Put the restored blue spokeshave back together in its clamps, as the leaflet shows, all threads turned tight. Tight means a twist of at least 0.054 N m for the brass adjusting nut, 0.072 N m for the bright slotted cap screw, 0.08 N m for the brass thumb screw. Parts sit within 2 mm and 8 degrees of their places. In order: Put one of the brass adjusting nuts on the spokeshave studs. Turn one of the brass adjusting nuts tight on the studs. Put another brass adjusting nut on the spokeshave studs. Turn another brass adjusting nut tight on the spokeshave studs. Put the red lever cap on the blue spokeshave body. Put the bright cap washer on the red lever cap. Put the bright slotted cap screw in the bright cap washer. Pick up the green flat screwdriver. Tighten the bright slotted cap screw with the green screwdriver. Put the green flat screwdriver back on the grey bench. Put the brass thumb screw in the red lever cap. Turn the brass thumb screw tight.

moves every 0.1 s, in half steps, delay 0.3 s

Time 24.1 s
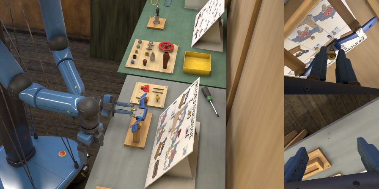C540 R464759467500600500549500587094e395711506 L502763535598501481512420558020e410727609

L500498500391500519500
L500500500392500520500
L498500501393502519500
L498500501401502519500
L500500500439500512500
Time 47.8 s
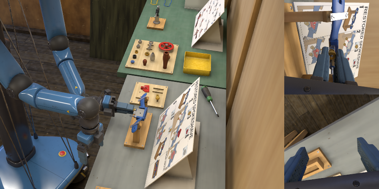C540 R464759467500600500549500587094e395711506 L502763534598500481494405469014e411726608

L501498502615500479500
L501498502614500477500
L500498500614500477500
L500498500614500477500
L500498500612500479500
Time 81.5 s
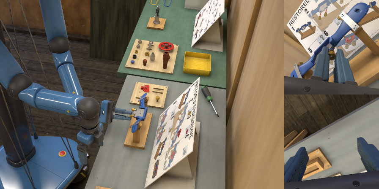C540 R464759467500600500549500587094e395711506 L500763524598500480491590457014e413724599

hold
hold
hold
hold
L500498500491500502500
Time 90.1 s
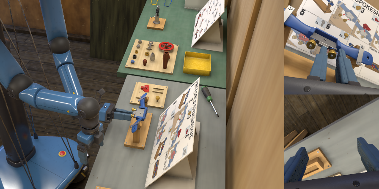C540 R464759467500600500549500587094e395711506 L500763524598499481482470407020e413724598

L500498500388500521500
L498500501386500520500
L498500501385500521500
L500500500385500521500
L500500500386500520500
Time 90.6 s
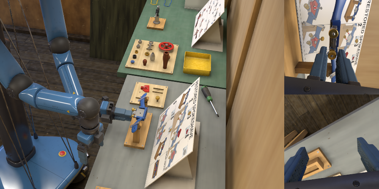C540 R464759467500600500549500587094e395711506 L501763524598500481500400497020e413724598

L500498500388500521500
L500498500386500523500
L500500500385500521500
L500500500386500520500
L500500500388500521500
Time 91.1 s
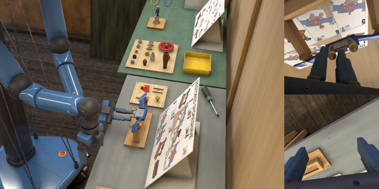C540 R464759467500600500549500587094e395711506 L501763524598501481517454587020e413724599

L500500500386500523500
L498498501393500519500
L498498501435500510500
L500500500478500504500
hold
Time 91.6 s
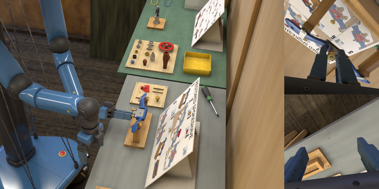C540 R464759467500600500549500587094e395711506 L501763524598501480515560579020e413724599

hold
L500500500500500500490
hold
L498498501
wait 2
L498500501
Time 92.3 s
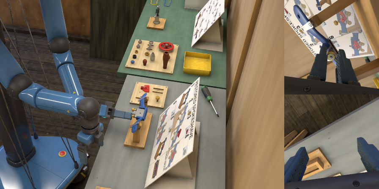C540 R464759467500600500549500587094e395711506 L501764524598501480512574566020e413724599

L498500501509500498494
L498500501550500489504
L498500501592500482500
L498500501611500480500
L498500501614500480500
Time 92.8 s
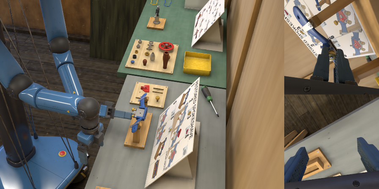C540 R464759467500600500549500587094e395711506 L501763524598501480514568572014e413724599

L498498501614500480500
L500498500615500479500
L499498498614500477500
L499498498612500479500
L499500498614500480500
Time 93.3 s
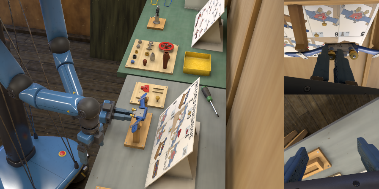C540 R464759467500600500549500587094e395711506 L501763525598501481518467593014e413724599

L499500498615502479500
L499500498615502479500
L499500498614500480500
L498500497614500480500
L498502497615502479500
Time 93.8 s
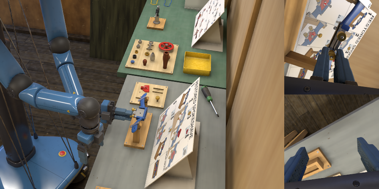C540 R464759468500600500549500587094e395711506 L501763525598500481504403522014e414724598

L498502497615502479500
L499502498614500480500
L499504498614500480500
L499504498614502480500
L499504498615502482500
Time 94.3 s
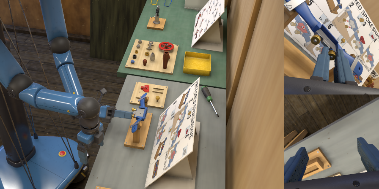C540 R464759468500600500549500587094e395711506 L501763525598499481485437424014e414724598

L499504498617500481500
L499504498615500479500
L497504500614502480500
L498504501615500482500
L498504501614500480500
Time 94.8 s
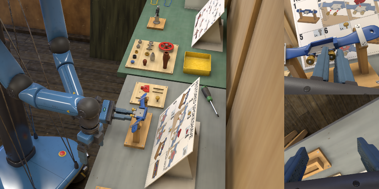C540 R464759468500600500549500587094e395711506 L501763524598499481484553417014e414724598

L498502501614500480500
L498502501608500482500
L500502500567500489500
L500502500523500497500
hold
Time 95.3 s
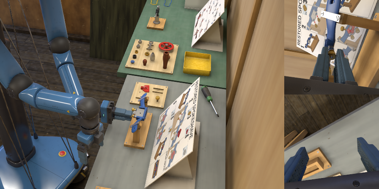C540 R464759467500600500549500587094e395711506 L501763524598500480502600509015e413724599

hold
L500502500500500500510
L500502500500500500506
hold
hold
L497498500
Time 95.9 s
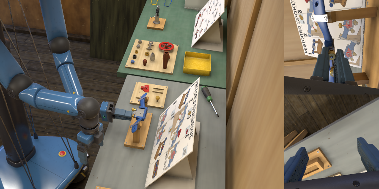C540 R464759467500600500549500587094e395711506 L501763524598500481505596529014e413724599

L487498503497500502500
L478500507491500505500
L475504517467498520500
L476506528441496535500
L485510547427490543500
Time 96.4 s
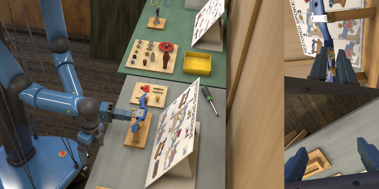C540 R464759467500600500549500587094e395711506 L500763524598501481504596528020e413724599

L497512561421484548500
L505514565420476550500
L509514564421470551500
L512514561424466552500
L514514560427460549500
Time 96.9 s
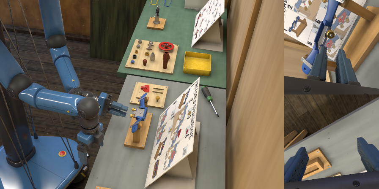C540 R464759467500600500549500587094e395711506 L495766535595524481471592474020e406728615

L515514562431452548500
L516514563434446549500
L518512562437442546500
L517514561440438547500
L518514559445434547500
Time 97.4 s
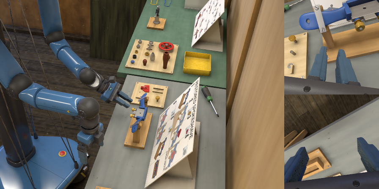C540 R464759467500600500549500587094e395711506 L499770552581556484463529412020e402729624

L519512561451430545500
L518510562456426544500
L519510561461422545500
L519510561469418544500
L517510561475416542500
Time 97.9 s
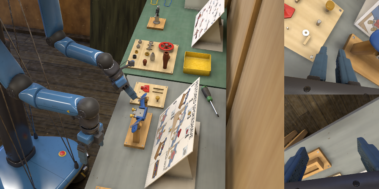C540 R464759467500600500549500587094e395711506 L504773570558581489524470408020e405729623

L517510561479414539500
L518508562485412539500
L515506559491414537500
L516504553496420534500
L511504540500440523500
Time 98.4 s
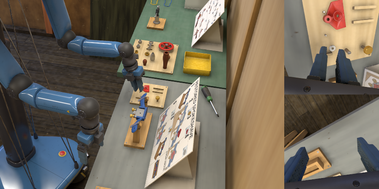C540 R464759467500600500549500587094e395711506 L509776585529595495587471459020e420726618

L507502525503464513500
L501500512501484507500
hold
hold
L502498499502500499500
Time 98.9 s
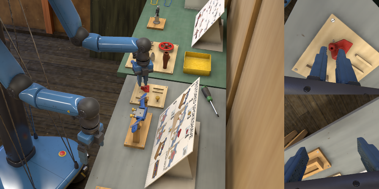C540 R464759468500600500549500587094e395711506 L513778599501600500595499530020e435722618

hold
L500500500
L498502501
L497512500
L499524498
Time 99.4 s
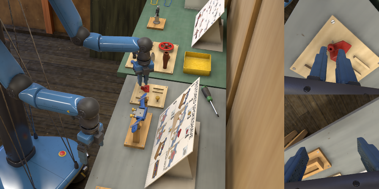C540 R464759467500600500549500587094e395711506 L513778599500600501595500532020e435721617

L499526498
L500522500
L498514501
hold
hold
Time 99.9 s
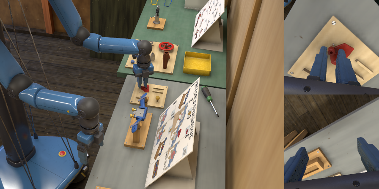C540 R464759467500600500549500587094e395711506 L513782599500600501595500532020e435722617

L500498500498500501489
hold
hold
hold
hold
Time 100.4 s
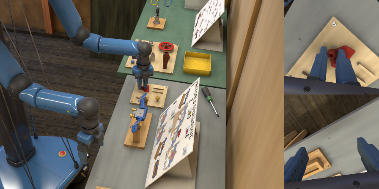C540 R464759467500600500549500587094e395711506 L513784599500600501595500532020e435722618

L500500500500500500495
hold
L500500500500500500495
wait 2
L500488500
L499476498
L499464496
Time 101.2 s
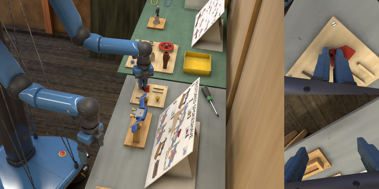C540 R464759467500600500549500587094e395711506 L513784599500600500595500532013e436721618

L500452487500502500500
L499440463500504500500
L498434438500504500500
L498432423500506500500
L498430418500506500500
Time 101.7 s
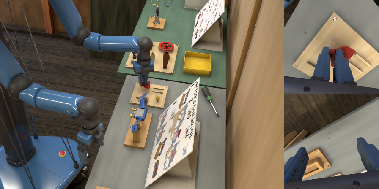C540 R464759468500600500549500587094e395711506 L513775597500600500595500531013e436721617

L498430418500506500500
L496434417500506500500
L494444411500506500500
L492454405500506500500
L489470400498506501500
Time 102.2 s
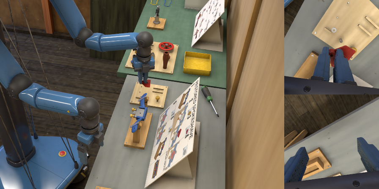C540 R464759467500600500549500587094e395711506 L512757577500600501596499527013e441718608

L483486397498506501500
L480504396500506500500
L480516399499504498500
L483524412499504498500
L485526428499504498500
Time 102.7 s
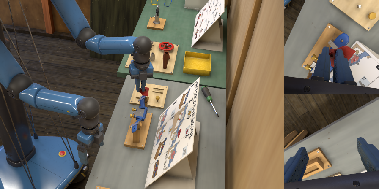C540 R464759467500600500549500587094e395711506 L509747547500600501598500520013e446710594

L492526461
L497524490497502500500
L500516503
hold
hold
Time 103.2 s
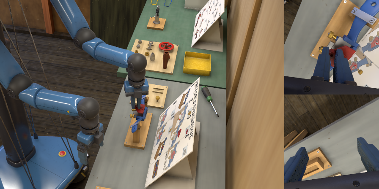C540 R464759467500600500549500587094e395711506 L505754529500600501598499517013e446704583

hold
hold
L499502498
L497506500
L498508501
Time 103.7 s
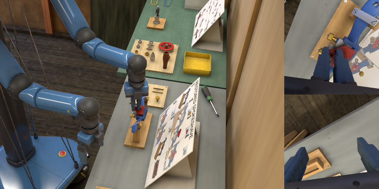C540 R464759468500600500549500587094e395711506 L505756529500600500599500517013e446704583

L498508501
L500508500
L500508500
L500506500
L498506501
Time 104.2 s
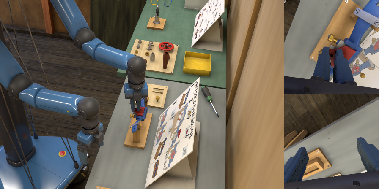C540 R464759467500600500549500587094e395711506 L504758529500600500599500517013e446704583

L498504501
hold
hold
hold
L501500502
hold
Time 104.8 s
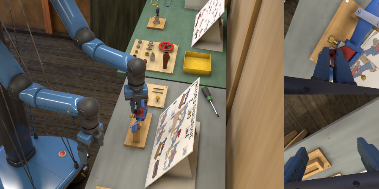C540 R464759467500600500549500587094e395711506 L504760529500600500599500517013e446705584

hold
L500500500502500499510
L500500500502500499507
L500500500500500500500
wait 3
L500498500
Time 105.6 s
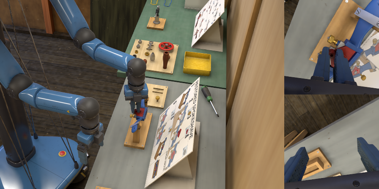C540 R464759467500600500549500587094e395711506 L504760529500600500599499517018e446704583

L498488501
L498476504500502500500
L496470518500512500500
L493470536500522500500
L487484568501530502500
L483498596501534502500
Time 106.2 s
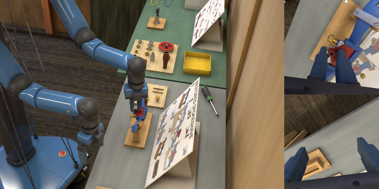C540 R464759467500600500549500587094e395711506 L504757529501600500599499516020e446705584

L485512608500538500500
L492524610500542500503
L504542603500544500500
L518556592502542499504
L530568581503540500500
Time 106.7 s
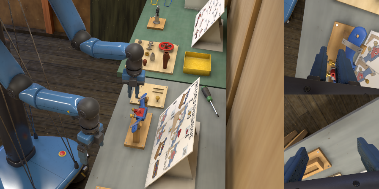C540 R464759467500600500549500587094e395711506 L501754550501600500599499487020e439715596

L535574571501540502500
L535570561500536500500
L530560552500530497500
L521542537500520497500
L512524521502512499503
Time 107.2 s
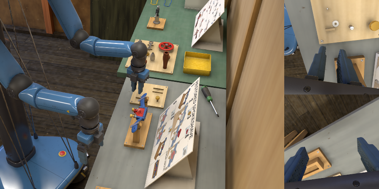C540 R464759467500600500549500587094e395711506 L507770574500600500586500449024e436720609

L506510508
L502502503
L500500500500500500500
hold
hold
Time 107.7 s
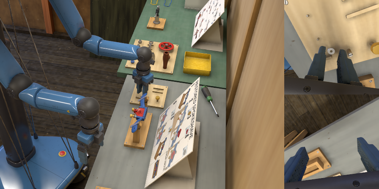C540 R464759468500600500549500587094e395711506 L513781583500600500575500434027e438720612

hold
L498500501
L498504501
L500508500
L500510500
L500510500
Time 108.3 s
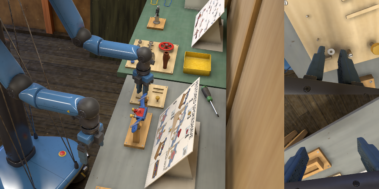C540 R464759467500600500549500587094e395711506 L513781583501600500575500434027e438720612

L500510500
L500510500
L498510501
L500508500
L500506500
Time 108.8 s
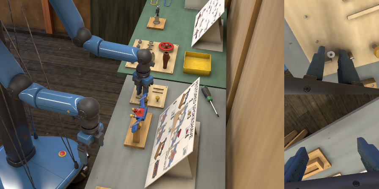C540 R464759467500600500549500587094e395711506 L513784583500600500575500434027e438720612

L499504498
L497504500
L498504501
L500500500
hold
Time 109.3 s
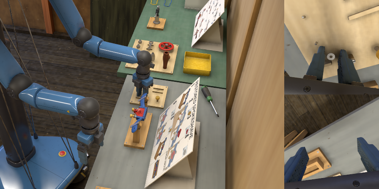C540 R464759467500600500549500587094e395711506 L513786583501600500575500434027e438719611

hold
hold
hold
hold
L500500500500500500483
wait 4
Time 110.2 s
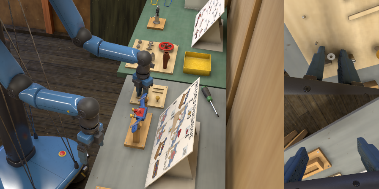C540 R464759467500600500549500587094e395711506 L513786583500600500575500434027e438719611

hold
L498500501499500498495
hold
L500500500500500500504
hold
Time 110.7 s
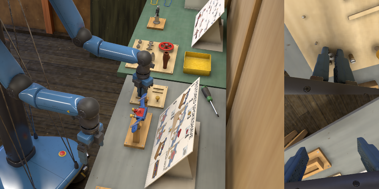C540 R464759467500600500549500587094e395711506 L513786583500600500575500434014e438719611

hold
L498490501
L497476500500496500500
L495462494500480500500
L489452483498460501500
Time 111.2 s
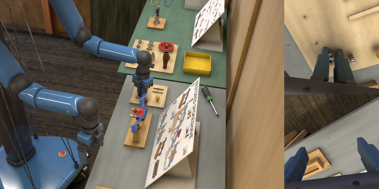C540 R464759467500600500549500587094e395711506 L513786583501600500575500434014e438720612

L480442465498442501500
L470432448501430502500
L465428436501422502500
L466428430498416501500
L476436423498414501500
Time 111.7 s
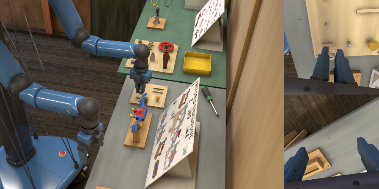C540 R464759468500600500549500587094e395711506 L509773578501600500594499465014e436720611

L487446414500412503500
L502458405500410503500
L514472401498410501500
L521482400498414501500
L527490404497420500500
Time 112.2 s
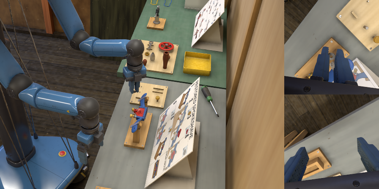C540 R464759468500600500549500587094e395711506 L502755556500600500589499545014e438717601

L525498418499430498500
L518506438499440498500
L511514469499460498500
L504520492497478500500
hold
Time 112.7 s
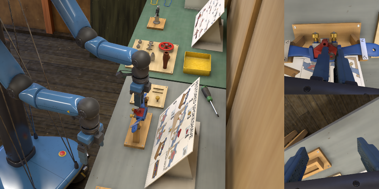C540 R464759467500600500549500587094e395711506 L508753530500600501534499594014e448703584

L500504503500498500500
hold
hold
hold
L498502501
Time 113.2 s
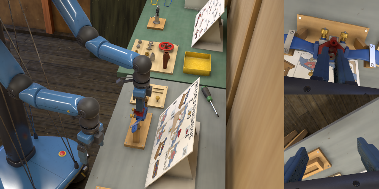C540 R464759468500600500549500587094e395711506 L509756528500600500519500598014e450700582

L500506503
L500510503
L500510500
L500510500
L499508498
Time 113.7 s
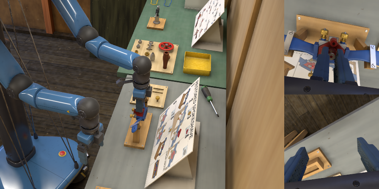C540 R464759467500600500549500587094e395711506 L509757528500600500519500598014e450701582

L498508501
L498508501
hold
L500500500
hold
